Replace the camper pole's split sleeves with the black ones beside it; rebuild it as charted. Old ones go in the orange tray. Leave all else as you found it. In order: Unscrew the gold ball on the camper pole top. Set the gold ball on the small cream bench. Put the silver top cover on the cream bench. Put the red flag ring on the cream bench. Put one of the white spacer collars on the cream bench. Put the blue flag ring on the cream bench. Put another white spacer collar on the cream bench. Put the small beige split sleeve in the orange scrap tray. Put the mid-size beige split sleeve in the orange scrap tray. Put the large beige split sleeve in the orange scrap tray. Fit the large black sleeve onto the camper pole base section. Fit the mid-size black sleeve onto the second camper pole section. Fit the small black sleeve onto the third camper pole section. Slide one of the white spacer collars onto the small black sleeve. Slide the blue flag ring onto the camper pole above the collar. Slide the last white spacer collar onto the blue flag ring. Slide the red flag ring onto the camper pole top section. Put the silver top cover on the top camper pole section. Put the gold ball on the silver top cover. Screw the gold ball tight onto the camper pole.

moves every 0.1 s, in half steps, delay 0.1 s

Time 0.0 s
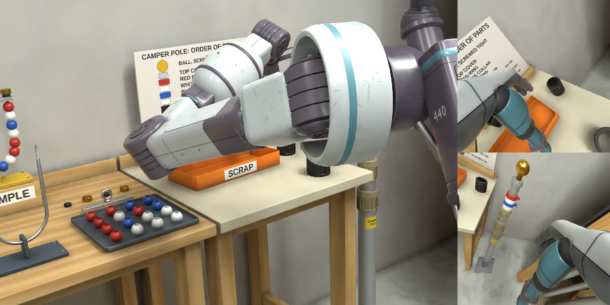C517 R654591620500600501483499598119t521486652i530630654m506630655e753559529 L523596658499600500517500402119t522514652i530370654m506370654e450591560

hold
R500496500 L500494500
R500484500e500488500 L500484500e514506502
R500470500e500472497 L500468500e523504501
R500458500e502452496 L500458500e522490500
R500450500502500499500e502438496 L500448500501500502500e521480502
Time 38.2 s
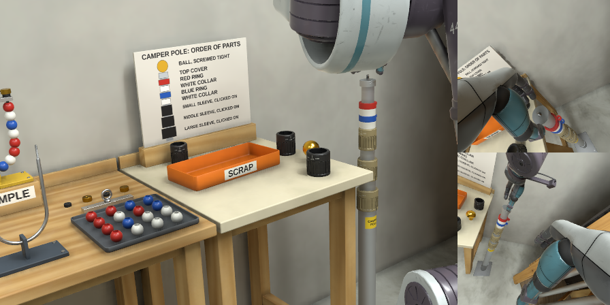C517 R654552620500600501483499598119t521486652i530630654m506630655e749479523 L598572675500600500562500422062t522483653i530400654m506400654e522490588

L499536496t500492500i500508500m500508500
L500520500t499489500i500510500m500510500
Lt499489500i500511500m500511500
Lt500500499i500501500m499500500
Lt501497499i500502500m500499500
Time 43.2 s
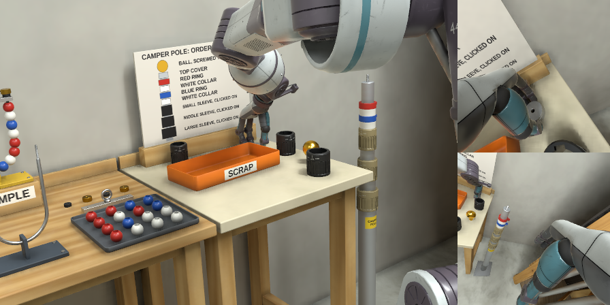C517 R654552620500600501483499598119t521486652i530630654m506630655e749478523 L513634708500600500562500422044t521475653i530410654m506411654e502535583

L501454502t500508500i500490500m500492500
L501432502m500492500
L503428498t501500500i500501500m500499500e472446498
L512428489502498496500t501501500i500501500m500499500e463442496
L523432481505498494500t501504500i500497500m500496500e454444490
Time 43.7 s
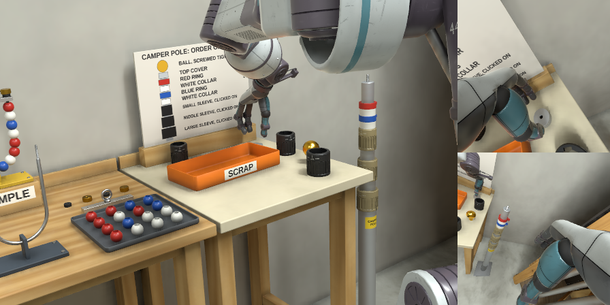C517 R654552620500600501483499598119t521486652i530630654m506630655e749479523 L513619708500600501562500422057t521481653i530403654m506403654e497526583

L547442462509498489500t500505500e443446481
L570452444515496483500e437452476
L588460431518494477500e438462475
L596466424519492475500e446476474
L599472421519492475500e455490478
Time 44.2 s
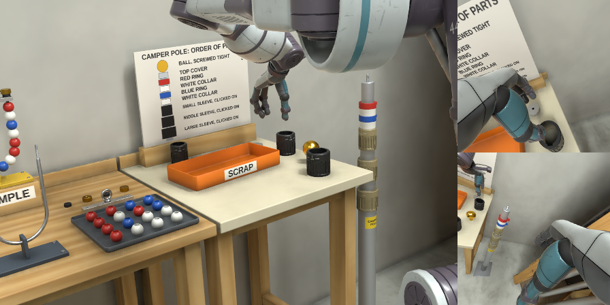C517 R654552620500600501483499598119t521486652i530630654m506630655e749479523 L531605695514598516566503425066t521485653i530399654m506399654e481512578

L600468423519494475500e465496481
L600472423519494475500e475506486
L600474423521494474500e483516490
L600474423522494475500e491524494
L600476423520494476500e501530502
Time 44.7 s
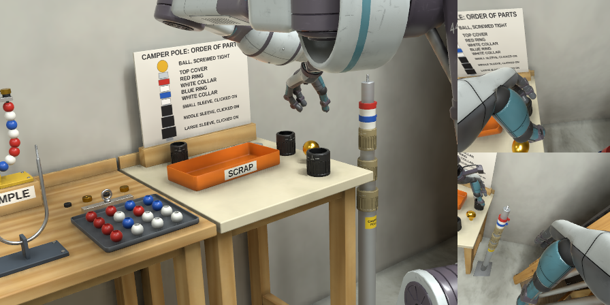C517 R654552620500600501483499598119t521486652i530630654m506630655e749478523 L559597675533587537571502430066t521485653i530399654m506399654e472512573

L596476428518494477500e511534505
L589480436517494479500e512552504
L569482452515496483500e508568497
L545494466511498488500e505570494
L521494485e501542494
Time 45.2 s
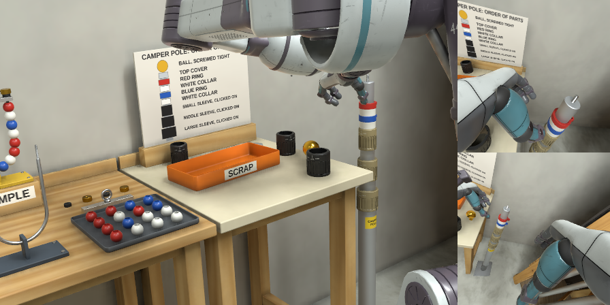C517 R655552620500600501483499598119t521486652i530630654m506630655e749479523 L582590659545573552575501434066t521485653i530399654m506399654e474524573

L508500497
hold
hold
hold
hold
Lt500501500i499498500m500501500
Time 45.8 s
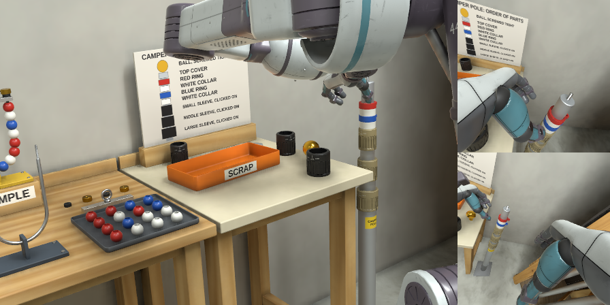C517 R654552620500600501483499598119t521486652i530630654m506630655e749479523 L584589658547571553575500434066t521485653i530399654m506399654e474529573

Lt500507501i498491501m500512497
L500500500t500517501i495482501m501535476
Lt500523500i493481500m502543454
Lt501519498i494483497m503530448
Lt500512497i496490497m502512465
Lm501502486
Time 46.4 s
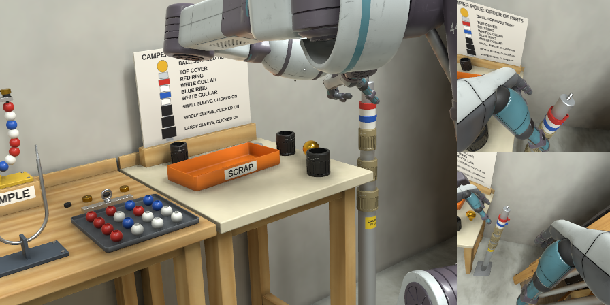C517 R654552620500600501483499598119t521486652i530630654m506630655e749479523 L584590658547571553575500434079t521509653i523375654m508443609e474529573

Lt500503499m500501495
Li500497499
Lt500494502i500502501
L511508512t500489502i500505501m500500499e510522500
L522518528t500486501i500509501e524546503
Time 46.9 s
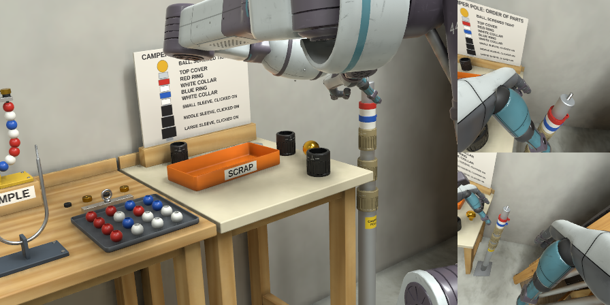C517 R654552620500600501483499598119t521486652i530630654m506630655e749479523 L584590659547571553575500434081t521511653i521374654m508446593e474529573

L529526538t500487500i500510500e536544509
L532526543t500490500i500510500e542528515
L534522542t500491500i500509500e543516516
L532518536t500493500i500510500e541512517
L529514531t500495500i500510500e537510515
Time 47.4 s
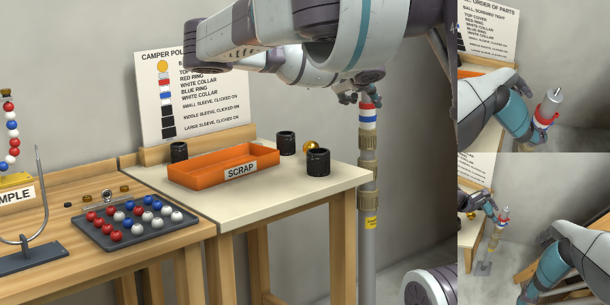C517 R654552620500600501483499598119t521486652i530630654m506630655e749478523 L593596669547571552575500433054t522492653i522390655m508446593e484538576

L525512529t500496500i500505500e535508512
L516506520t500496500i500503500e523504508
Lt500501500e509502503
Lt500496500i500507500m500500499
Lt500498500i500502500m501500500
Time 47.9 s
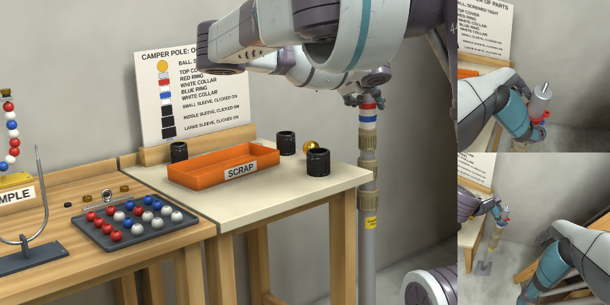C517 R654552620500600501483499598119t521486652i530630654m506630655e749479523 L597598674547571553575500434046t522488653i522398655m508446593e491540579

Lt500495500i500504500m500500501
Lt500493500i500505500m500500501
Lt499490500i500509500
Lt499489500i500506500
Lt500491500i501505500
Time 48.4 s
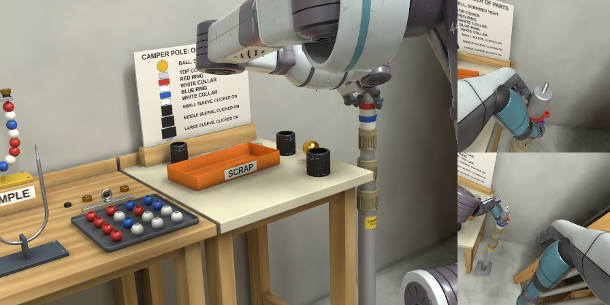C517 R654552620500600501483499598119t521486652i530630654m506630655e749479523 L597598674547571553575500434031t521478653i522408655m509446593e491539579

Lt500500499m500500499
Lt501495499i501511499m500500497
Lt501489498i502516497m500501496
Lt502485498i502516497m500500496
Lt501481497i502517497m500500496
